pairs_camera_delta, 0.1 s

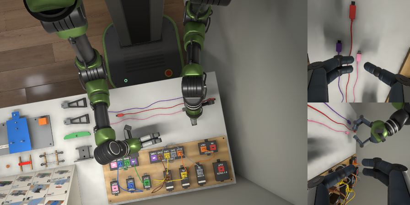R 22 141 1279, 92 -24 32, 26 -25 -93, 14, tips 0 -16 129, 12 15 131, -12 15 131. L 153 29 1366, 0 8 100, 20 98 -8, 21, tips 0 19 129, 12 -18 131, -12 -19 131. Base. Camera 1401, 0 -8 -100

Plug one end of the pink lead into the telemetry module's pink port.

R: position x=+0 y=+0 z=+0 grip=+1 thumb thumb_x=+0 thumb_y=+0 thumb_z=+0 index index_x=+0 index_y=+0 index_z=+0 middle middle_x=+0 middle_y=+0 middle_z=+0 | L: position x=+0 y=+1 z=+18 thumb thumb_x=+0 thumb_y=+0 thumb_z=+0 index index_x=+0 index_y=+0 index_z=+0 middle middle_x=+0 middle_y=+0 middle_z=+0 | base forward=+0 left=+0 turn_left=+0.0
